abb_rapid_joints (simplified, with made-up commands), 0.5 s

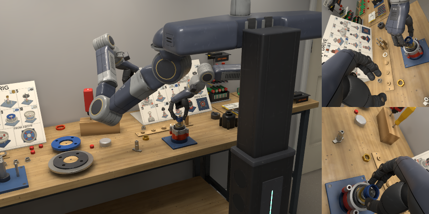R joints 35 59 -98 104 41 -58 31, 433 3 126, -1 0 -100, 70 71 -1, 24, tips 15 28 124, 24 67 125, 6 67 125, -10 43 56, -22 42 51. L joints 43 57 -43 89 76 -102 -43, 493 199 274, 0 -1 -100, -31 95 -1, 32, tips 15 -24 125, 24 -70 125, 6 -71 125, -10 -40 66, -21 -39 60. Torso joints 669. Base. Camera -891 692 743, 85 -39 -36, -42 -91 -2
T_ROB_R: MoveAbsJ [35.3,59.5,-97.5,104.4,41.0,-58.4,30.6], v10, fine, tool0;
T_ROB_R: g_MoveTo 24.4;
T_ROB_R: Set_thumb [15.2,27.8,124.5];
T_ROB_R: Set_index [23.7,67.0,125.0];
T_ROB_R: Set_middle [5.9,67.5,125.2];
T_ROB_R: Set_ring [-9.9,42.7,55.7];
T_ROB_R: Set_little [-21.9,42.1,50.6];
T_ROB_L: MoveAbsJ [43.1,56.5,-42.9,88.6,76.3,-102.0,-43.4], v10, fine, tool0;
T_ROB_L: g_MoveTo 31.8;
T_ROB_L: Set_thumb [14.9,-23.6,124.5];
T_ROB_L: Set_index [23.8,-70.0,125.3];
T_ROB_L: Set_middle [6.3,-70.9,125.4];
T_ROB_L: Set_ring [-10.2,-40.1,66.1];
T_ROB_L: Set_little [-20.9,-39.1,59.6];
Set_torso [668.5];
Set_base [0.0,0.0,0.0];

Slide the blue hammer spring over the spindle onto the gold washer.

T_ROB_R: MoveAbsJ [35.6,57.2,-99.3,102.0,38.8,-55.9,29.7], v50, fine, tool0;
T_ROB_R: g_MoveTo 9.5;
T_ROB_R: Set_thumb [15.8,36.8,122.4];
T_ROB_R: Set_index [23.6,63.1,124.2];
T_ROB_R: Set_middle [5.9,62.6,123.6];
T_ROB_R: Set_ring [-10.0,43.0,55.5];
T_ROB_R: Set_little [-21.6,42.1,50.5];
T_ROB_L: MoveAbsJ [43.1,56.5,-42.9,88.6,76.3,-102.0,-43.5], v10, fine, tool0;
T_ROB_L: g_MoveTo 31.7;
T_ROB_L: Set_index [23.8,-69.9,125.3];
T_ROB_L: Set_middle [6.3,-70.8,125.5];
T_ROB_L: Set_ring [-10.3,-40.2,65.9];
T_ROB_L: Set_little [-20.8,-39.4,59.0];
